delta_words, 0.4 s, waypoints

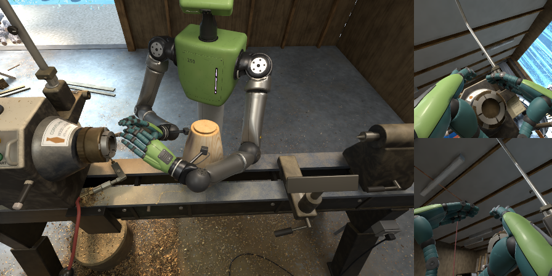R -234 579 462, -31 -9 -95, -33 -92 20, 96, tips 15 -36 106, 21 129 107, 4 131 108, -13 131 104, -31 124 85. L -212 563 439, -79 44 44, 40 90 -17, 96, tips 15 37 106, 21 -130 107, 4 -130 108, -13 -131 104, -31 -124 85. Camera 812, 1 76 65, 100 -1 0

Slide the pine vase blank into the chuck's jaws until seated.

Rt500500501i501500500m500499500r500499500l500500499 L right 61 up 42 near 82 tipaway 0t500500500m500500500r500500500l500500499
